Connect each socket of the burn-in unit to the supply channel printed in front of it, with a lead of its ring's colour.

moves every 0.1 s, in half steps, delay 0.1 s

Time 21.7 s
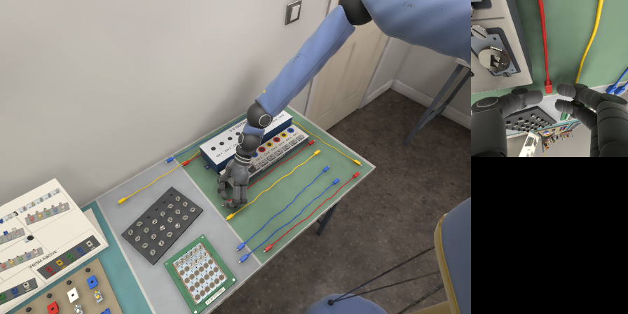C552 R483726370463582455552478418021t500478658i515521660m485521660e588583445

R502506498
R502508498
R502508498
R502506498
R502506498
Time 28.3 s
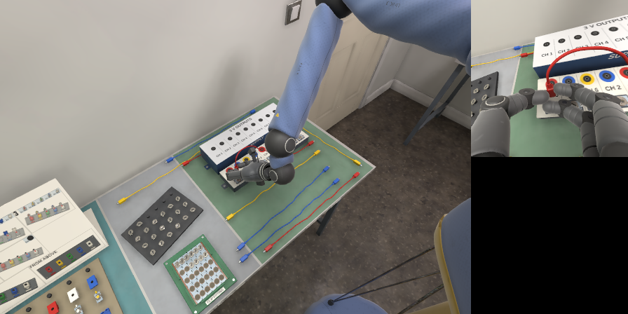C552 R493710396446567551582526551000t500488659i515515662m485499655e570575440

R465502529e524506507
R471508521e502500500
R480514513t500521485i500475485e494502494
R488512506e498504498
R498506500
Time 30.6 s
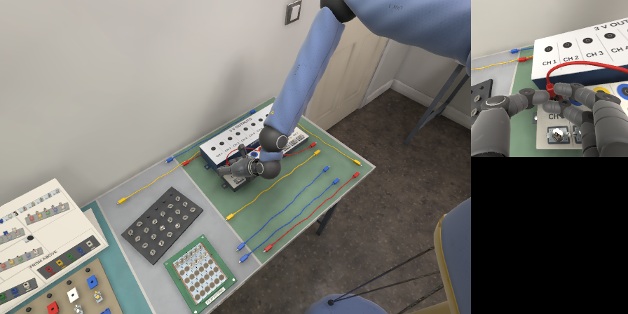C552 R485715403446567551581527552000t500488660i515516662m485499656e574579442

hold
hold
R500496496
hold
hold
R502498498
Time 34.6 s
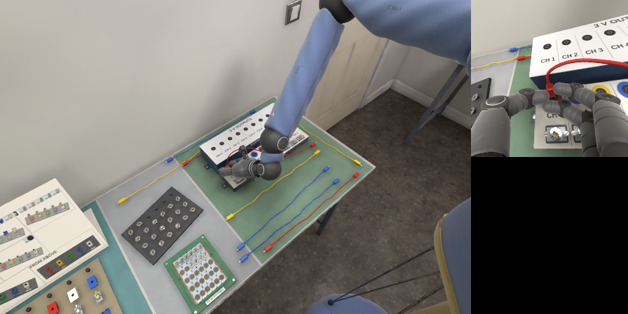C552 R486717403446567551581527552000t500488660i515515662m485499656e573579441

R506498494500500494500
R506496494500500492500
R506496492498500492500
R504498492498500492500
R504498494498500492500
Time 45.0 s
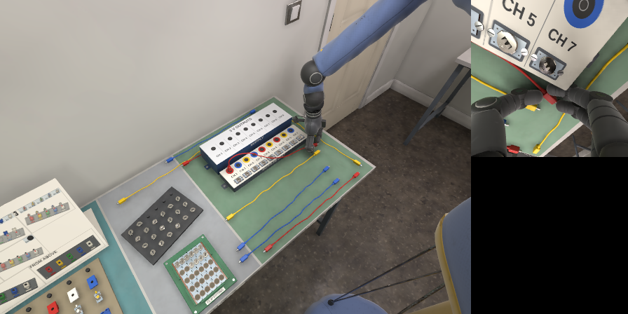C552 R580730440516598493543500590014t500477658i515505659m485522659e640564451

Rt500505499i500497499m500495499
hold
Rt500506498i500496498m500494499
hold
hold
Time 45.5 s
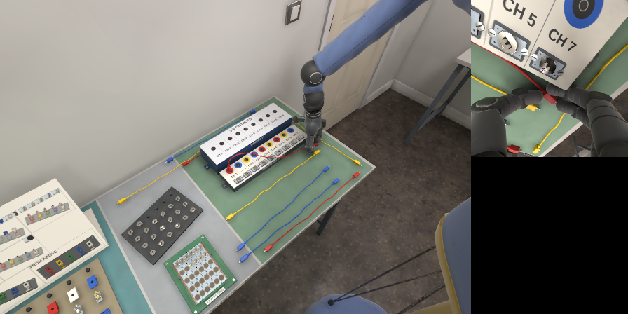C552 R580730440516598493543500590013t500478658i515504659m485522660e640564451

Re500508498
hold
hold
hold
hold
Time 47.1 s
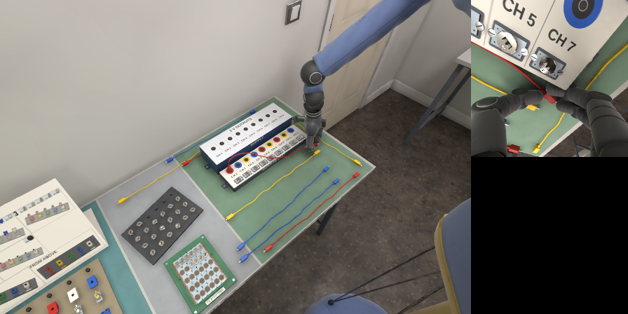C552 R580730440516598493543500590012t500478658i515504659m485522660e641565451

Re498510500
Re498506498
Re500508498
hold
hold
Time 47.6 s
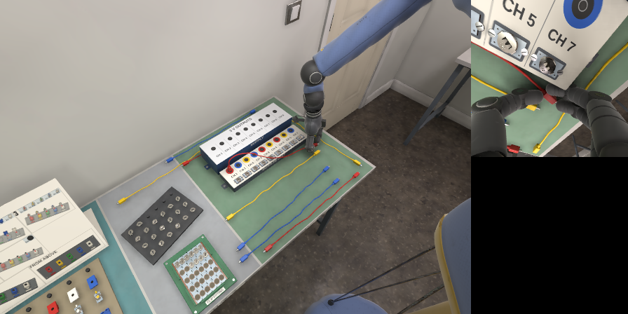C552 R580730440516598493543500590012t500478658i515503659m485522660e642566451

Re498510500
Re500512500
hold
hold
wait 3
R500500498
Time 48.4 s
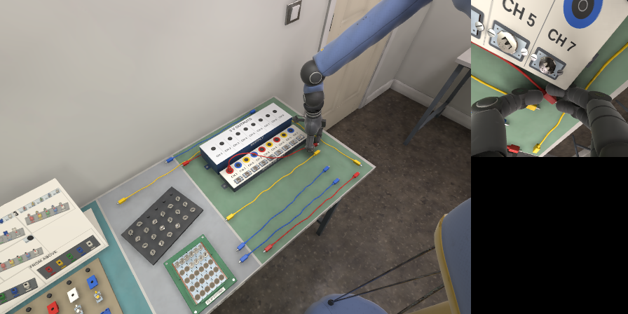C552 R580730440516598493543500590012t500478658i515503659m485522660e642566451

hold
R500500496500498500500
Re502508500
Re506510500
Re506512496
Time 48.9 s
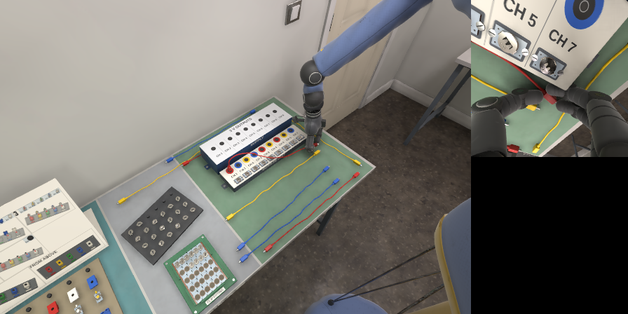C552 R580730440516598493542499591012t500478658i515503659m485522660e642566451

Re514520496
Re522532493
hold
Rt500506497i500498499m500493497
Re522528493
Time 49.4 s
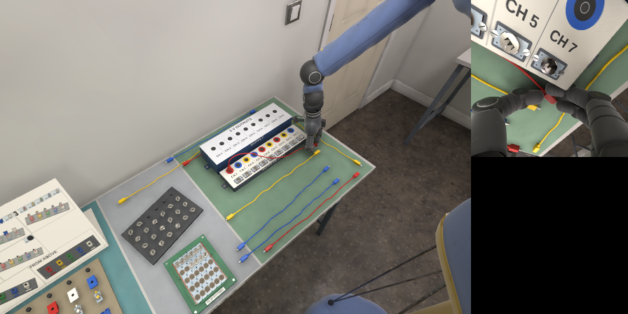C552 R580729440516598493542500591011t500479658i515502658m485523660e643568451

Ri500497499m500492497
R502498498500504502500t500507497m500491497
R502484496502508500500
R502474492506522498500t500509495i500495498m500489496
R500476488510548498500t500509496i500493497m500491497
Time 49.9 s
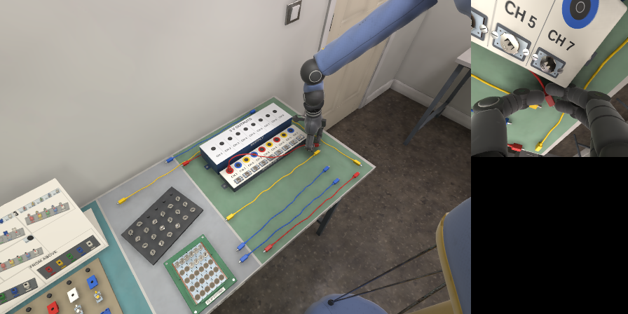C552 R580728440516598493547498588007t500482657i515503659m485519659e646569450

R498484486514570496500i500492496m500493498
R498488484514582496500t500509496i500491495
R498490484516586496500t500510495m500493497
R498492484516586496500t500511495m500492497
R497494482516586496500t500512494i500490493
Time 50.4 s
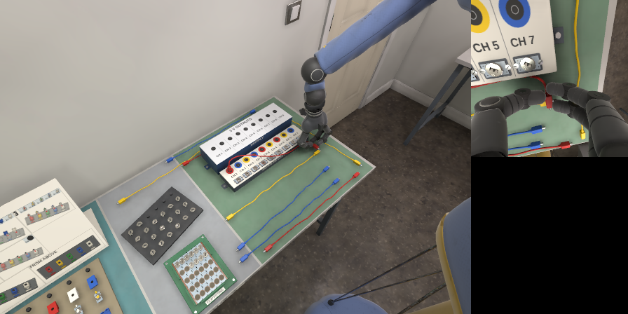C552 R579724436516599495593487536005t500483658i515503661m485516659e645566450

R497494482518588495500m500491496
R495494482518588495500t500513494i500489493
R495494482516588496500
R497494480516586496500t500514492i500488492m500490495
R497496480516586498500
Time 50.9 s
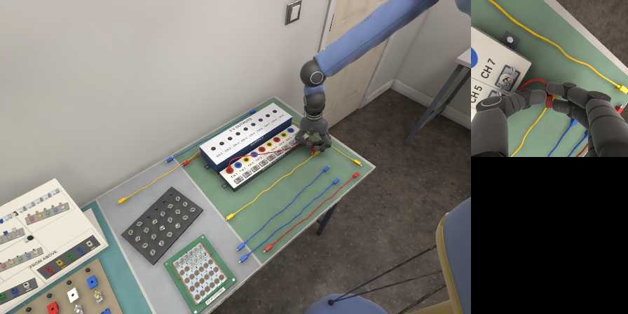C552 R578724432516599496587484453003t500484659i515504662m485515659e645568450

R497498482518588497500e506520498
R499496482518588497500t500515491i500487491m500489495e506526496
R501498478516588498500e508518498
R499496482516588498500t500516490i500486490m500488494e502514498
R501498482516588498500t500516490e502516498
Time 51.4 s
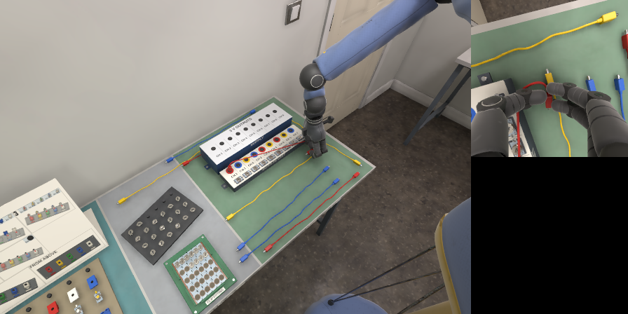C552 R577723427516599499523495403003t500484659i515504661m485514660e646572450

R503498482518588499500t500517489i500485490m500487493
R505500480518588499500
R503498480516588500500t500518488i500485489
R501498480516590500500
R501496480518588499500i500484489m500486492
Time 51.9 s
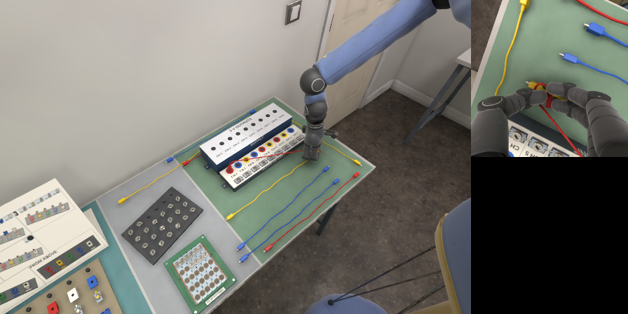C552 R577723423516599501443510419002t500485659i515504661m485514660e647575449

R503498480518588501500
R503498480516588502500t500519487i500483488m500485491
R505498480516588502500
R505500480518588501500
R507502480518588501500t500520486i500482487m500484491
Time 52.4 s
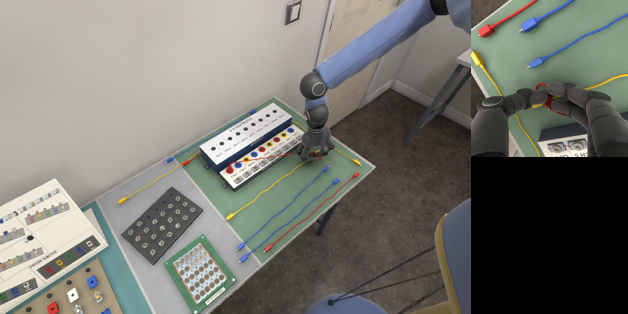C552 R577723418517599503402517490002t500485659i515504661m485515660e648579448

R509502480516588504500
R511504482516588504500
R514506484516590504500t500516490i500479485m500480489
R508504484516588504500t500507499i500486490
R504504484516580506500t500507498m500489494e510524492
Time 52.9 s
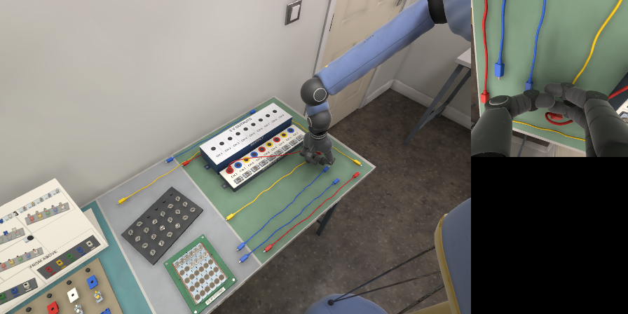C552 R578725413517598505427509568000t500497650i515500659m485507656e649585447

R500506486512564504500
R500504490506536502500t500508497i500486489
Ri500490490
R502498498500502500500
R502498498
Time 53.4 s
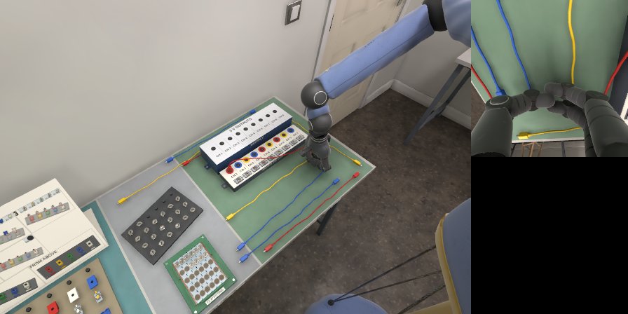C552 R578726411517598505458502591000t500498651i515501660m485506657e650590446

Rt500507498i500490491m500491495
R502492498t500504499i500492492m500493496
R498470496t500498501i500499495m500498498
R494444498500496500500t500486506i500512499m500509501
R492430504496480500500t500478509i500516500m500516503
R492430508492458498500t500477509i500517501m500517504
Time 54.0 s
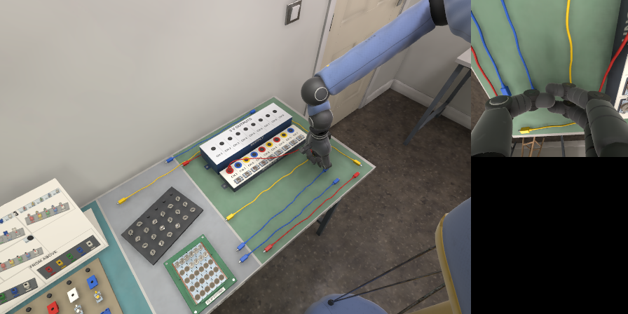C552 R577720411516599505457502590000t500497650i515504659m485507656e649584447

R492448512488434498500t500486504i500514502m500511503
R494468516486418498500
R496480516484412498500
R496486516484410498500t500501500
R496488516486410500500t500501500
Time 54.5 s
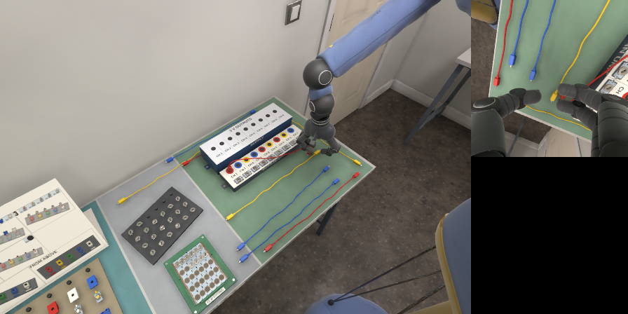C552 R575708415515599504412511546026t500475659i515523660m485523660e646566450

R496490514486410500500i500499500
R496490516488410500500
R498492516488410500500
R498492514488410500500
R496494512490410500500
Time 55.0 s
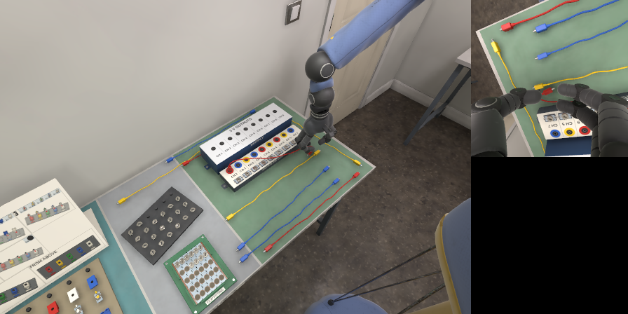C552 R574706420512599503408512462025t500476659i515522660m485523660e643555451

R498496512490410500500
R500496512490410500500
R500494512490410500500e488462500
R500496510490410500500e486462500
R502498510492410502500
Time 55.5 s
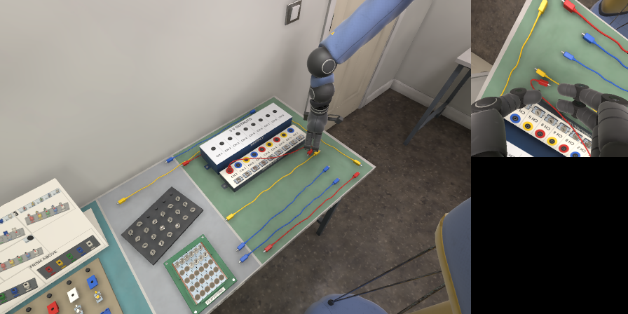C552 R573706424509600503471505405025t500476659i515522660m485523660e640546451

R504498510492410502500
R506496514492410502500
R506498514494408502500
R506500512494408502500
R506502510494410502500
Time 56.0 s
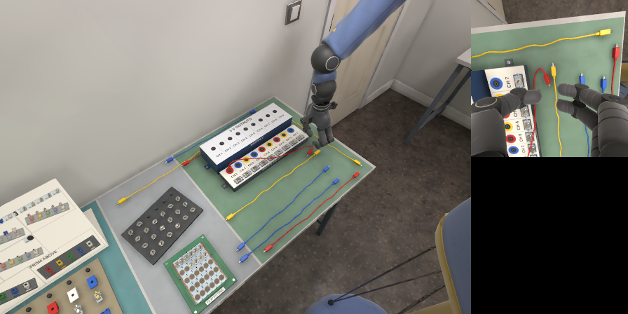C552 R574706428506600502554499416025t500476659i515522660m485523660e636537451

R506500512494410502500e484472498
R508502514494410502500e476476497
R508504514496410502500
R510506514496410504500
R508506516496408504500
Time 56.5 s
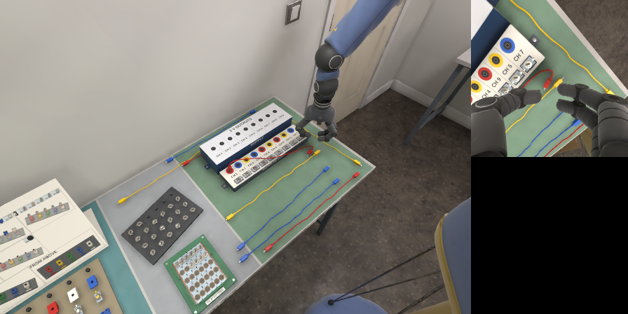C552 R576707432504600501599497487025t500476659i515522660m485523660e631530450

R508510516498410504500
R508516514498414504500
R508522512498422502500e490514504
R506540512500448502500e502544508
R504556508500474502500
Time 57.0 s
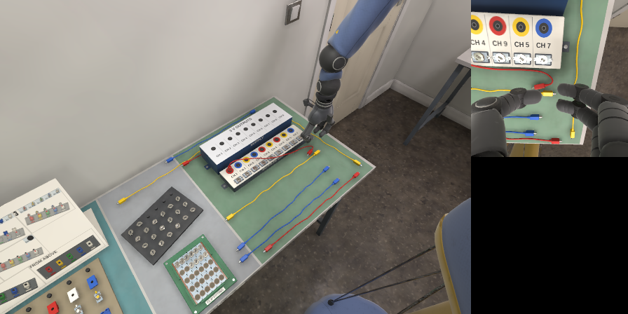C552 R577712437500600500576500564024t500476659i515522660m485523660e627528450

R504554504500490502500
R502536500
R500518498
R502502496
hold
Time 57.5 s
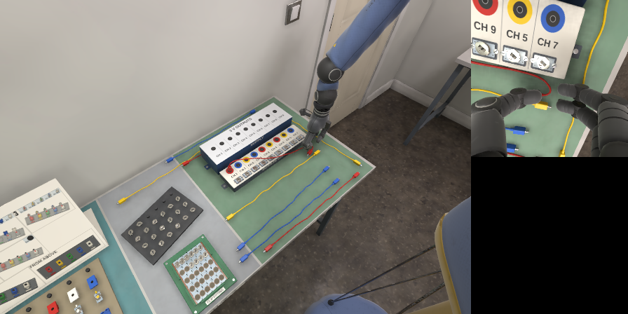C552 R578724439499600500568501573024t500476659i515522660m485523660e633543452

hold
hold
hold
hold
R502498498t500504500i500496500m500496500
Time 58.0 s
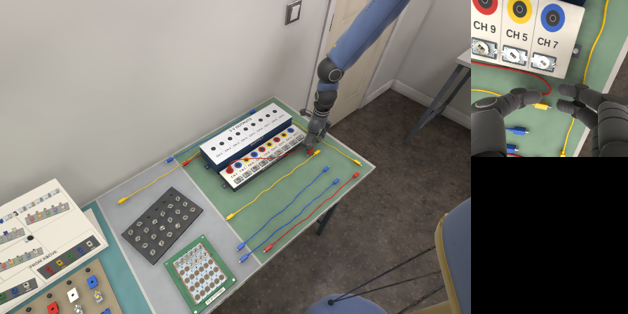C552 R578724439499600500568500573024t500476659i515522660m485523660e633543452

R500502498t500502499i500498499m500498499
R500506498500498498500t500508496i500493497m500493497
R502508500t500501499i500498499m500498499
R502508500t500506498i500495498m500494498
R502506498t500499503i500502502m500501502
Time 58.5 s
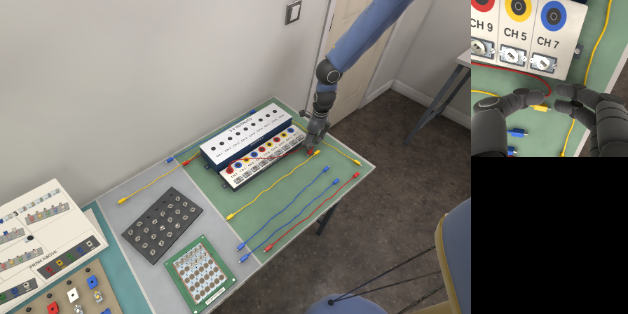C552 R578726439500600500568500574014t500481656i515517658m485518658e636547452

R500506498t500502500i500498500m500498500
R500506498t500498502i500502502m500502502
R502506498t500498501
R502506498i500502501
R502506498
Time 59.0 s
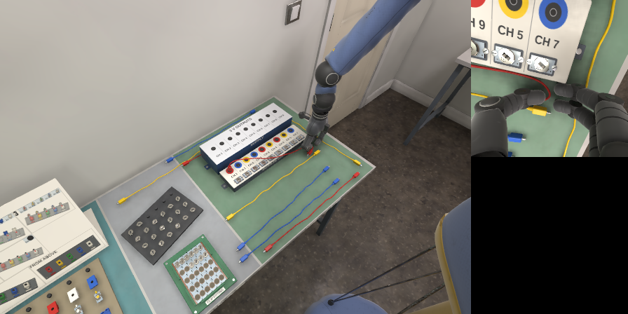C552 R578729439500600500568500574014t500481658i515517660m485518660e639552452

R502496498
hold
hold
hold
hold
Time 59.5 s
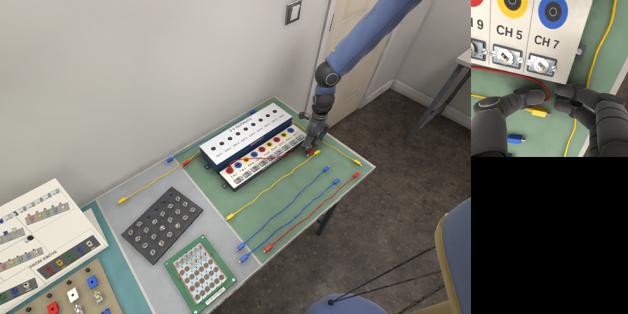C552 R578729439500600500568500574015t500480658i515518660m485518660e639552452

hold
R502496498t500505501i500495500m500495500
Rt500505500
Rt500505500i500495500m500495500
Rt500504500i500495500m500495500
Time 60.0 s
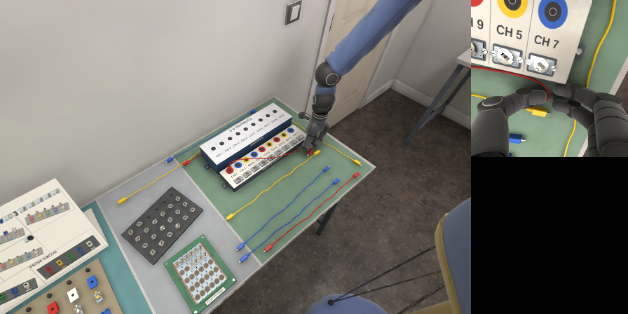C552 R578729439500600500568500574007t500484659i515514660m485514660e639552452

Rt500503500i500495500m500495500
Rt500504500i500495500m500495500
Rt500504500i500495500m500495500
Rt500501500i500499500m500499500
Rt500505497i500495498m500495498
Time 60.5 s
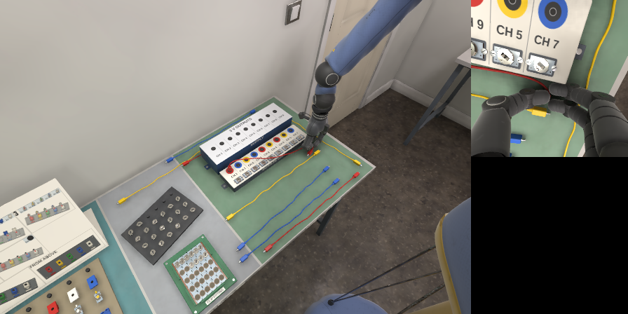C552 R578729439500600500568500574000t500490659i515508660m485508660e639552452

Rt500512492i500490494m500490494
Rt500518487i500485490m500484490
Rt500516488i500486491
R502492498t500507493i500494495m500494495
R502490498500502500500t500493500i500507500m500507500
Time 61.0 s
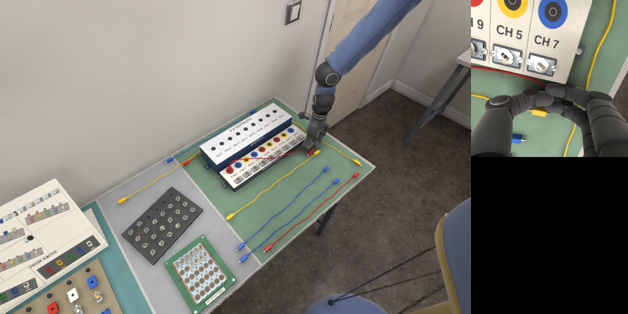C552 R578729439500600500568500574000t500495655i515503657m485503658e639552452

R502490498500512500500t500485504i500515503m500515503
R502494498500524500500t500486504i500515503m500515503
R500494498502528500500
R502494498502526500500i500504501
R502496498500526502500m500501500
